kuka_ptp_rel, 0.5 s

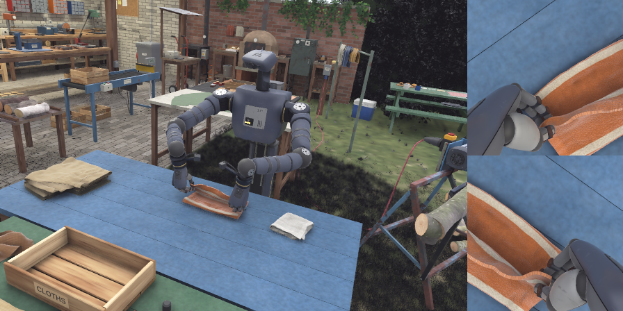R joints 68 23 -68 64 78 -92 39, 561 -118 855, -70 14 -70, 71 8 -70, 0, tips 17 36 122, 21 48 125, 5 44 123, -12 46 122, -28 49 109. L joints 66 21 -63 61 73 -95 38, 571 116 856, -69 -16 -70, -72 5 69, 1, tips 16 -41 124, 22 -57 125, 4 -57 124, -12 -52 122, -28 -54 109. Torso joints 671. Base. Camera 1811 585 1621, -86 -35 -38, -41 91 9

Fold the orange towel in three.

R: PTP_REL {A1 0.01, A2 -0.08, A3 0.00, A4 -0.18, A5 -0.01, A6 0.01, A7 -0.08}
L: PTP_REL {A1 0.06, A2 -0.25, A3 -0.03, A4 -0.60, A5 -0.06, A6 0.13, A7 -0.32}
L: GRIP(0.0)
